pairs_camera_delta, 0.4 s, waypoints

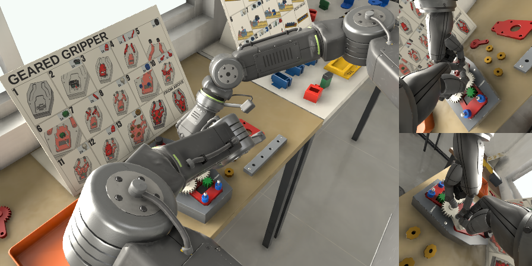R -9 44 835, -1 70 72, -74 48 -48, 0, tips 19 41 100, 14 44 104, 5 38 53, -8 36 47, -18 35 43. L 17 96 790, 8 77 63, 60 46 -65, 0, tips 27 -65 79, 25 -94 101, 4 -33 53, -8 -32 49, -19 -32 46. Base. Camera 701, 1 -69 -72

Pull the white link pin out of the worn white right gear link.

R: position x=-1 y=-1 z=+3 rotation rx=+0.2 ry=-0.3 rz=+0.0 grip=+12 thumb thumb_x=-7 thumb_y=-20 thumb_z=+4 index index_x=-1 index_y=+12 index_z=+1 middle middle_x=+0 middle_y=-1 middle_z=+9 ring ring_x=+0 ring_y=-1 ring_z=+6 little little_x=+0 little_y=-2 little_z=+7 | L: position x=+0 y=+3 z=+2 rotation rx=-1.1 ry=+0.2 rz=-0.4 thumb thumb_x=+1 thumb_y=-1 thumb_z=+0 index index_x=-2 index_y=+7 index_z=+2 middle middle_x=+0 middle_y=+0 middle_z=+0 ring ring_x=+0 ring_y=+0 ring_z=+0 little little_x=+0 little_y=+0 little_z=+1 | base forward=+0 left=+0 turn_left=+0.0
